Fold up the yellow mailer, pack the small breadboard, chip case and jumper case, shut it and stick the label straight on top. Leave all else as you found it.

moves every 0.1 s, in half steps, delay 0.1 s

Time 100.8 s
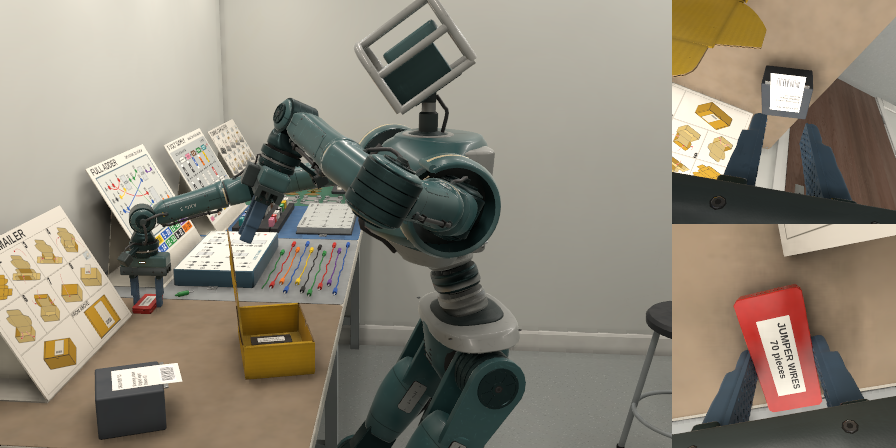C515 R386658678499600500400499507045e458587692 L462582557458591491519499402030e517549496

hold
R502496500
R500454500
R502410500
R517402495
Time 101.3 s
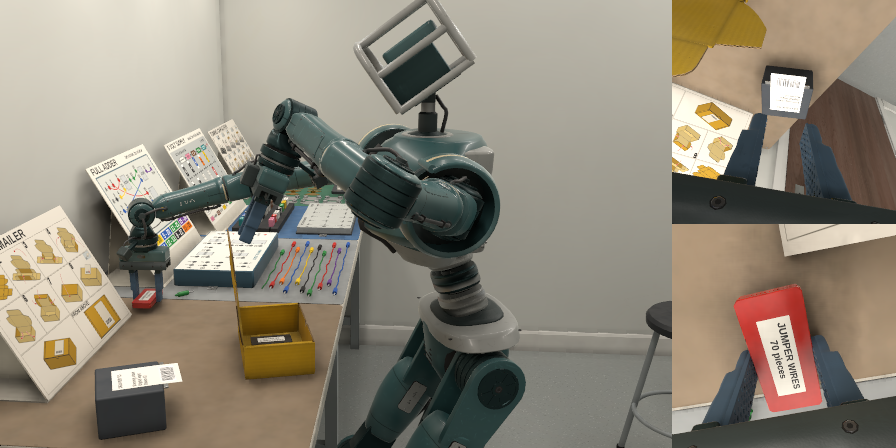C515 R386651677500600500400500507045e458585694 L462582557459591491519499402030e517549496

R537418489
R550434482
R559442476
R566452473
R566462473
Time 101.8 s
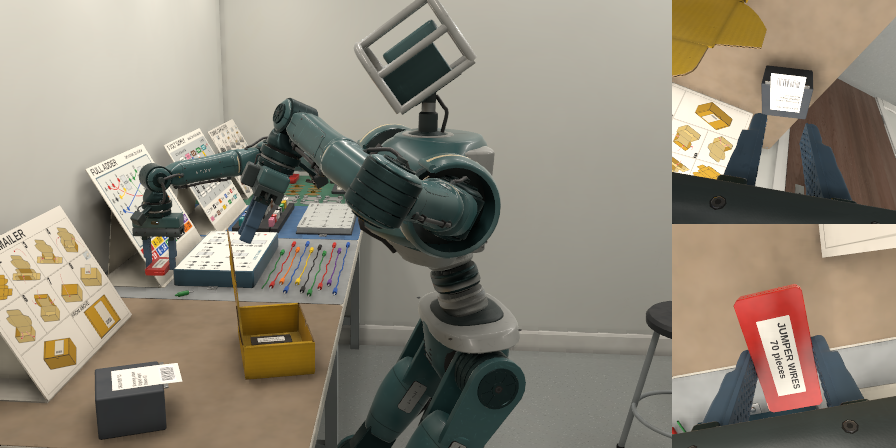C515 R398631673499600500400499507045e462574709 L462582557458591491519499402030e517549496

R541478482
R515492493
hold
hold
B499500500
B491502500
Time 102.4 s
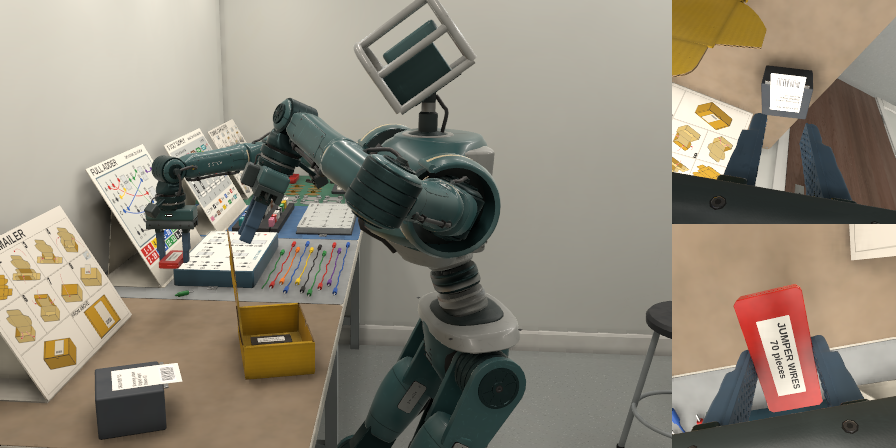C515 R405628670500600500400500507045e465571715 L462582557458591491519499402030e517549496

B477506500
B462510499
B452512499
B449513499
B453512499
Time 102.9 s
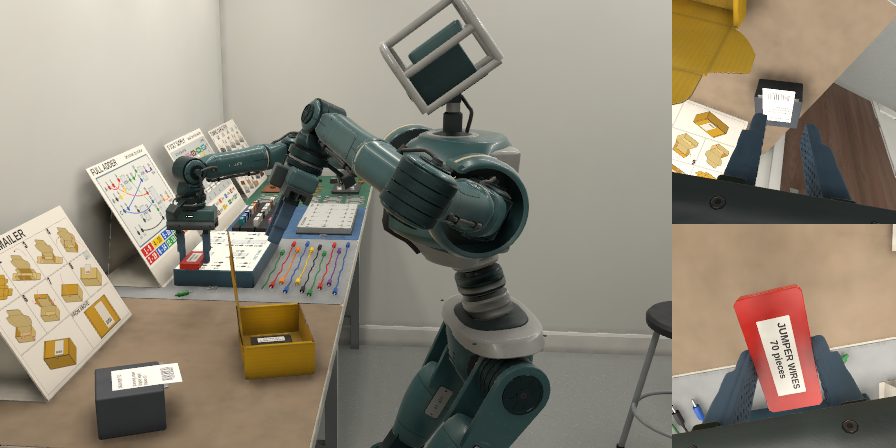C515 R417628669500600500400500507045e480571714 L474582556459591491519499402030e532549495

B463509499
B478505500
hold
hold
hold
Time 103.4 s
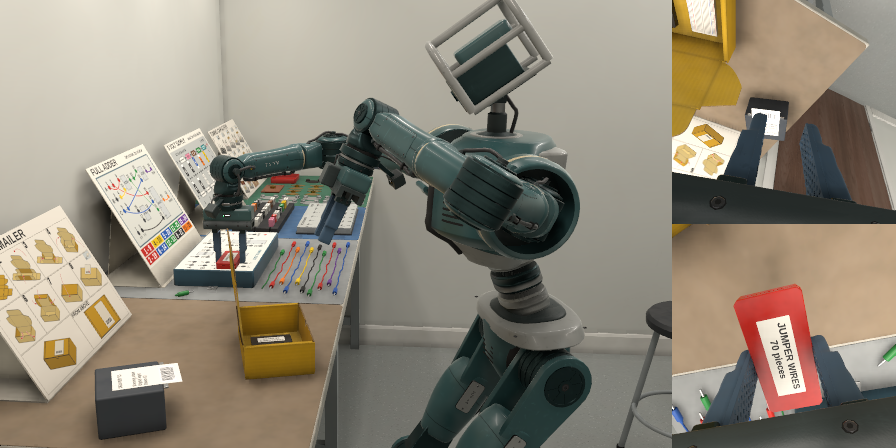C515 R438627668500600500400500507045e498571713 L495582555458590491519499402030e549549494

hold
hold
hold
hold
R537498481500474500500
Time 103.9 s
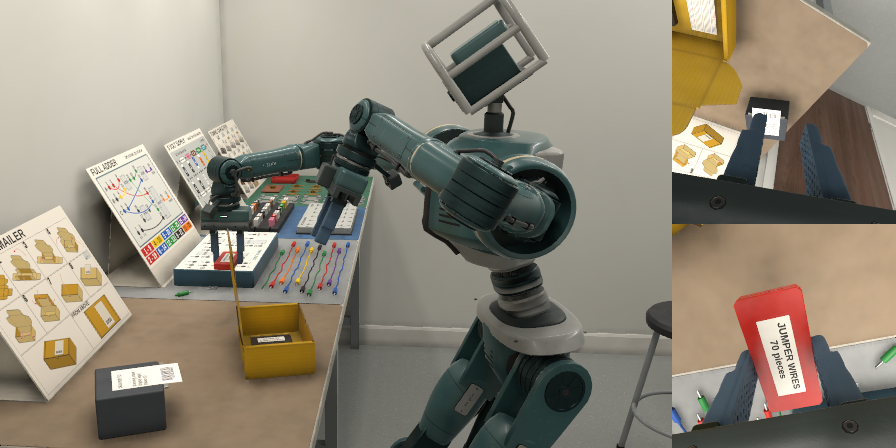C515 R437628668500600500400500507045e497571713 L493582555458591491519499402030e549549494

R574496461500450500500
R585496453500440500500
R582498448500440498500
R572500439500440498500
R561500427498440498500
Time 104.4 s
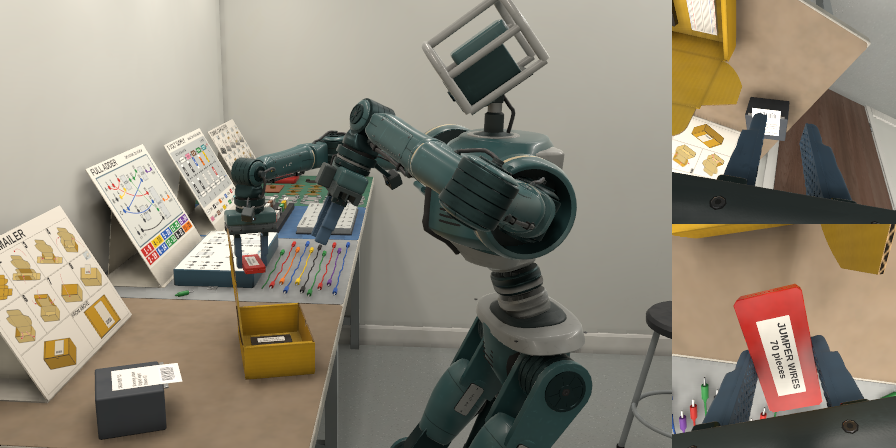C515 R454627658500600500406500466045e500571717 L493582555458591491519499402030e549549494

R549502417498440498500
R538504411500440500500
R527504409500440500500
R523504408500440500500e468494429
R519506407500442500500
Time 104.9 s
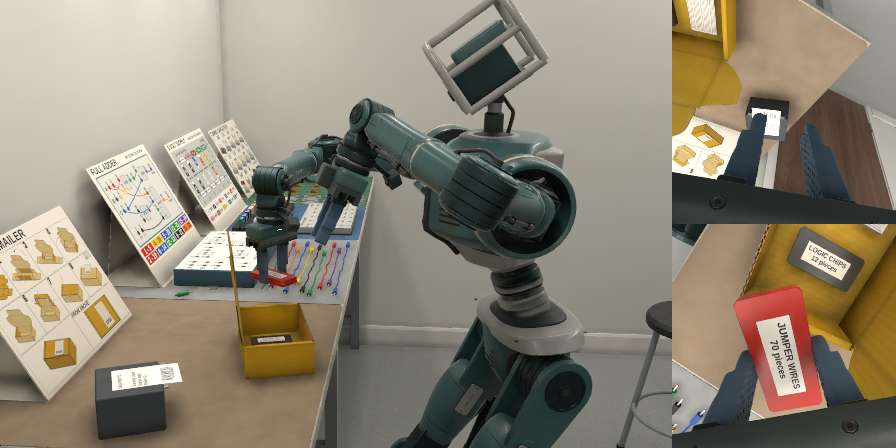C515 R466628635500600500440500420045e493572705 L493582555458591491519499402030e549549494

R517508407498442500500
R512512406498442498500
R506514407500440500500
R500518406500440500500
R493520414498446500500
